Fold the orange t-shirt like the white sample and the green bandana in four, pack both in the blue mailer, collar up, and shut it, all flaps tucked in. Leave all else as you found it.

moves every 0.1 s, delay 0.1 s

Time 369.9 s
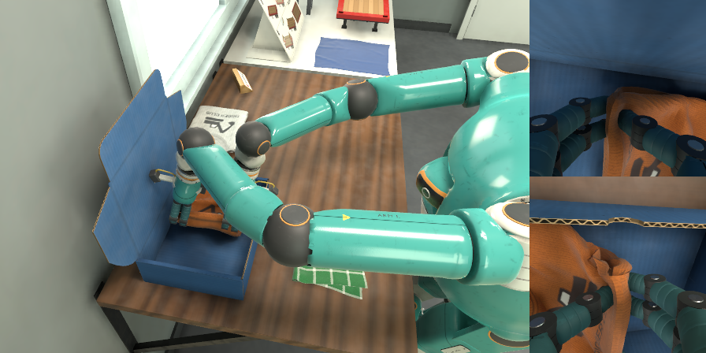C546 R485683392477596484493482402003t500491642i512511646m488510646e560632443 L455683394473596502509501600002t500507642i512488646m488489645e516618335

R498506490498498501500 L497507488497498501500
R498506490498499500500 L497507488497498500500
R498506489498499500500 L496506488497499500500
R498506489498498500500 L496506488497499501500
R498506488498498500500 L497506488497498501500
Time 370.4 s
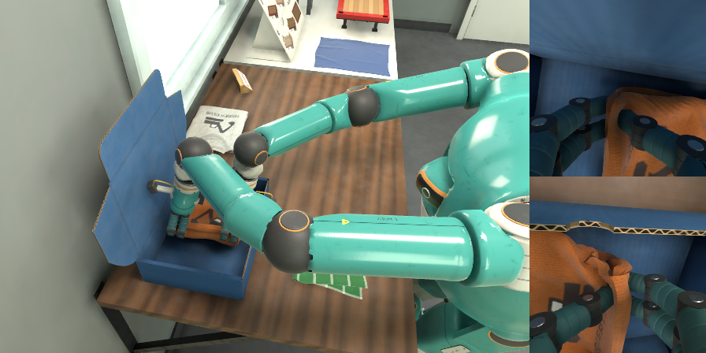C546 R484686387477595481495479402003t500491642i512511646m488510646e560633439 L454686388473596496507505600002t500507642i512488646m488489645e516619334

R499507489498499501500 L497507489498498501500
R499507489498499501500 L497507489498499501500
R498507489498499500500 L497507489497499501500
R498506488498499500500 L497506488
R499506488498499501500 L497507488498500501500
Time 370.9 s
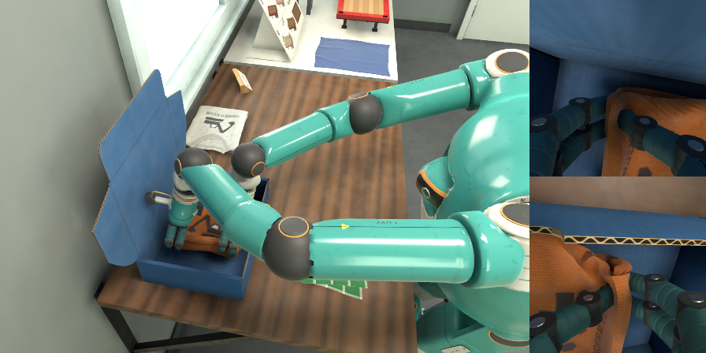C546 R483690381477595477497476403003t500491642i512511646m488510646e561634433 L453690382472596491504510599002t500507642i512488646m488489645e516620332

R499506488498500501500 L497507488498500501500
R499506489498500501500 L497506490498499501500
R499505491 L498505492
R499504493499499500500 L498503494499500500500
R500502495499499500500 L498502496499500500500
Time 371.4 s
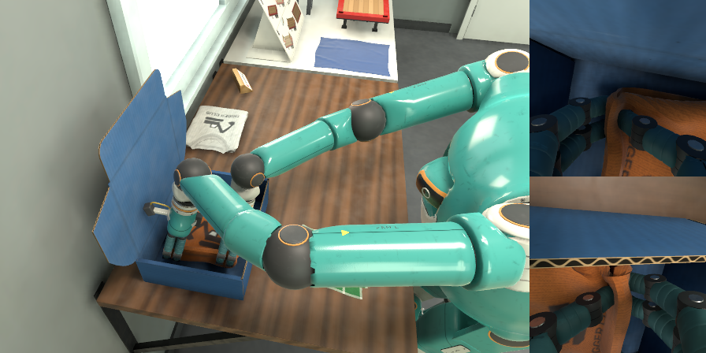C546 R482693375476594474497473404003t500491642i512511646m488510646e562634427 L452693377471595489504513599002t500507642i512488646m488489645e516621329

hold
hold
R500500500
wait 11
Rt500525485i500477488m500477488 Lt500476485m500522489
Rt500524486i500478489m500478489 Lt500478487i500522489m500520490
Rt500523487i500479490 Lt500479488i500521490m500519491
R500500500t500519491i500483492m500482492 Lt500483491i500517492m500516493
Rt500506498i500493497m500494497 Lt500496499i500507497m500506498
R500500501t500494502i500503500m500504500 L499500502t500508503i500498500m500497501
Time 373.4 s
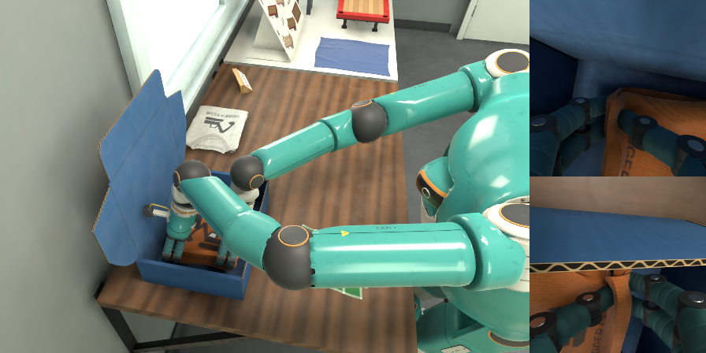C546 R482693375476593474498472404003t500491643i512512646m488511646e562634425 L452694376472595488504514599002t500507642i512488646m488488646e516621329

R500501503t500493503i500504501m500505501 L499500503t500510503i500496501m500496501
R500501504t500488502i500508500m500509500 L499500504t500514503i500492501m500492501
R500501504t500492501i500505500m500506500 L500500504t500509501i500495500m500495500
R500501504t500490501i500508500m500508500 L500500504t500508500i500493500m500493500
R500501503t500495500i500504500m500504500 L500500503t500503500i500496500m500496500
